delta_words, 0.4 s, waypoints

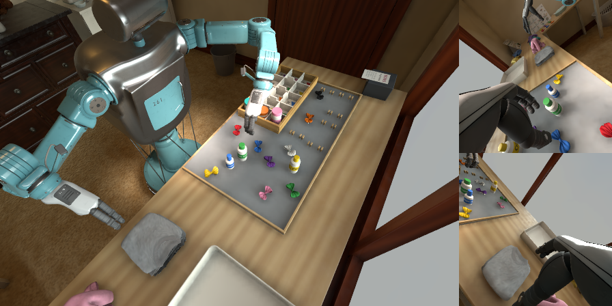R -377 551 218, 0 100 0, 90 0 -44, 96, tips 15 -12 123, 21 106 124, 4 106 125. L 45 613 573, 0 100 1, 35 -1 94, 50, tips 15 -14 124, 21 -79 125, 4 -79 125. Base. Camera 763, -5 81 59, 100 7 0

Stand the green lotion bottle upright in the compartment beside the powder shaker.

R right 0 tipaway 0t500500500 L left 42 down 5 near 48 tipaway 0t500501500i500500500m500500500 B500500500
